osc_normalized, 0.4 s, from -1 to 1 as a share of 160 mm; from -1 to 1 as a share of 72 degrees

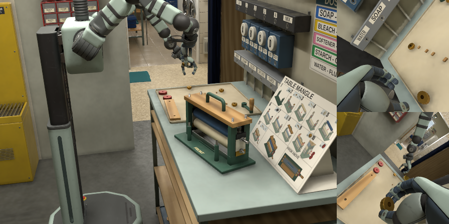R 486 -214 1146, 0 0 -100, 8 100 0, 20, tips 13 23 104, 20 56 105, 6 55 105, -8 36 47. L 595 254 957, 2 1 -100, -100 -2 -2, 36, tips 12 -15 104, 20 -64 105, 6 -64 106, -8 -34 56. Base. Camera 167 -1890 1605, 13 92 -38, 99 -15 -3

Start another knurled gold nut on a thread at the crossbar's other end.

[0.000, 0.000, 0.000, 0.000, 0.000, 0.000, 0.89, 0.006, 0.064, -0.025, -0.002, -0.030, -0.007, -0.007, -0.029, -0.008, 0.000, 0.000, 0.000, 0.002, -0.066, -0.344, -0.006, 0.003, -0.007, 0.11, 0.000, 0.000, 0.000, 0.000, 0.000, 0.000, 0.000, 0.000, 0.000, 0.000, 0.000, 0.000, 0.000, 0.000, 0.000]
